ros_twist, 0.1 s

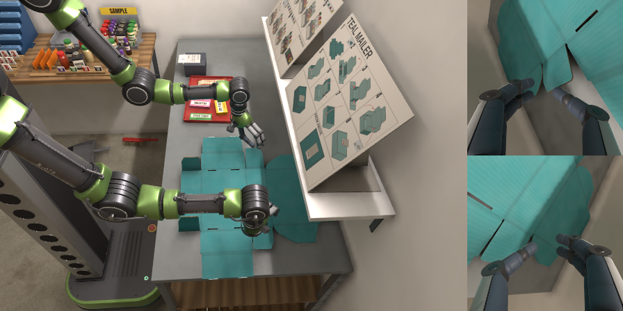R 676 -186 914, 46 47 -75, 52 54 66, 29, tips 0 -21 145, 12 25 146, -12 25 147. L 671 142 912, 47 -45 -76, -54 53 -65, 29, tips 0 21 144, 12 -25 147, -12 -25 147. Base. Camera 517 -656 1806, 6 64 -77, 100 -6 2

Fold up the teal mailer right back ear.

right_twist: {linear: {x: -0.004, y: 0.011, z: 0.012}, angular: {x: 0.00, y: 0.00, z: 0.00}}
right_gripper: {position: 0.034}
right_thumb: {thumb_x: 0.000, thumb_y: 0.000, thumb_z: 0.000}
right_index: {index_x: 0.000, index_y: 0.000, index_z: 0.000}
right_middle: {middle_x: 0.000, middle_y: 0.000, middle_z: 0.000}
left_twist: {linear: {x: -0.002, y: -0.013, z: 0.012}, angular: {x: 0.00, y: 0.00, z: 0.00}}
left_gripper: {position: 0.030}
left_thumb: {thumb_x: 0.000, thumb_y: 0.011, thumb_z: 0.001}
left_index: {index_x: 0.000, index_y: 0.000, index_z: 0.000}
left_middle: {middle_x: 0.000, middle_y: 0.000, middle_z: 0.000}
cmd_vel: {linear: {x: 0.000, y: 0.000}, angular: {z: 0.00}}
